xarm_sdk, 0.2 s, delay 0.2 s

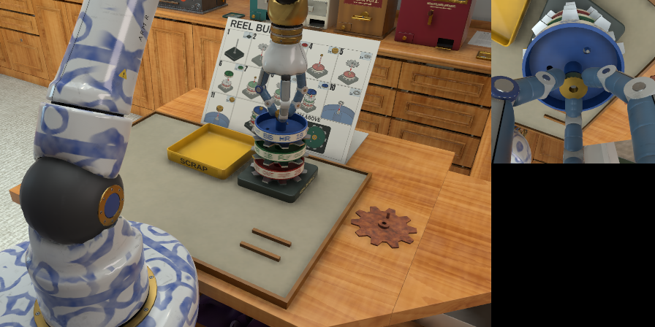R 561 28 176, 0 0 -100, 12 -99 0, 19, tips 0 -17 146, 15 9 146, -15 9 146. Base. Camera -165 -411 572, 69 50 -53, 59 -80 1
arm.set_servo_cartesian([560.5, 28.5, 175.9, -179.7, -0.1, 6.9])
arm.set_gripper_position(116)
arm.move_thumb(0.0, -17.3, 145.6)
arm.move_index(15.4, 9.0, 145.9)
arm.move_middle(-15.2, 9.4, 145.8)
base.move(0.0, 0.0, 0.0)

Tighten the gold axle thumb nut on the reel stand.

arm.set_servo_cartesian([559.9, 28.0, 177.6, -179.9, -0.1, -43.6])
arm.set_gripper_position(27)
arm.move_thumb(0.0, -2.2, 138.1)
arm.move_index(-5.1, 0.0, 133.8)
arm.move_middle(4.4, -2.9, 133.2)
base.move(-0.1, 0.0, 0.0)
